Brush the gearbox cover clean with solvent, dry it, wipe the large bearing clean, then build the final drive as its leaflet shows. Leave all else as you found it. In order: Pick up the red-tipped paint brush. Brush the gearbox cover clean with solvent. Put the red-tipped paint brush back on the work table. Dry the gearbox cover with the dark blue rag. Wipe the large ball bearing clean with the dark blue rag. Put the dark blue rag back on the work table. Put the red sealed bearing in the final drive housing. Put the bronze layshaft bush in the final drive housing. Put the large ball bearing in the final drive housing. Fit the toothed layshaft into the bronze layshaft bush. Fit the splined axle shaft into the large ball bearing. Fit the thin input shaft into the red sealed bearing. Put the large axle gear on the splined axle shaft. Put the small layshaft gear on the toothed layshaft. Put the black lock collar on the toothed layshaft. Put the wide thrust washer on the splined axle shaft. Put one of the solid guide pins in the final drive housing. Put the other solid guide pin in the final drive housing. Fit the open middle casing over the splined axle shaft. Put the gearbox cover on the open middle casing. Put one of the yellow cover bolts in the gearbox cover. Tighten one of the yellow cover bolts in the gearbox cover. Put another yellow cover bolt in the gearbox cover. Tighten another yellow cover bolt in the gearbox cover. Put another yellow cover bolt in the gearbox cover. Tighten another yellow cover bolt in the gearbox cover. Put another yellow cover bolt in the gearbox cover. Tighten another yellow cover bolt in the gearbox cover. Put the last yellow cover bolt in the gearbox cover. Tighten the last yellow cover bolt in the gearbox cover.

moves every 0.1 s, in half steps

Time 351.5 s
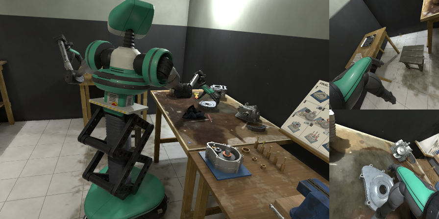C523 R591636625499600499586500449096t516469612i521625612m504625612r488626608l470621588e533595561 L327586668501600500449500414096t515512623i521394624m504394625r487393622l472396602e349592600

R500538500
R500522500
hold
hold
hold
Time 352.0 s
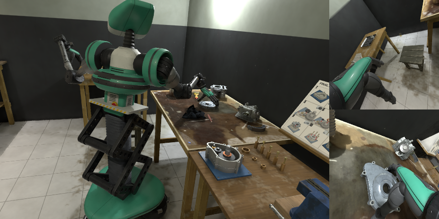C523 R591640625499600500586500449096t516469612i521625612m504625612r488626608l470621588e532595561 L327586668501600500449500414096t515512623i521394624m504394625r487393622l472396602e349592600

R501502499
R500506500
R500510500
R500510500
R499510499
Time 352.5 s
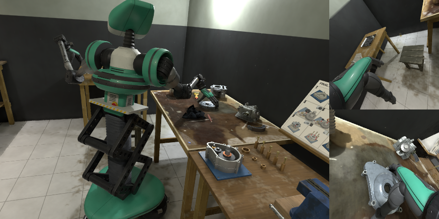C523 R591642625499600500586500449096t516469612i521625612m504625612r488626608l470621588e532596561 L327586668501600500449500414096t515512623i521394624m504394625r487393622l472396602e349592600

R499510499
R500508500
R500498500
hold
hold
